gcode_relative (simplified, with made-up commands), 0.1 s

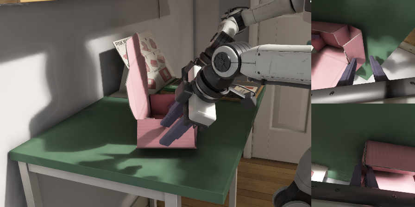R 534 -108 830, 61 -1 -79, 1 100 0, 9. L 534 214 886, 52 -44 -74, 0 86 -51, 42. Camera 481 904 1200, 10 -94 -33, -99 -9 -5

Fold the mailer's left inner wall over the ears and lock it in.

T1 G91 G1 X0.0 Y0.0 Z0.0 A0.0 B0.0 C0.0 S0.0
T2 G91 G1 X-1.0 Y-9.3 Z-0.6 A-3.0 B-1.7 C1.5 S55.9
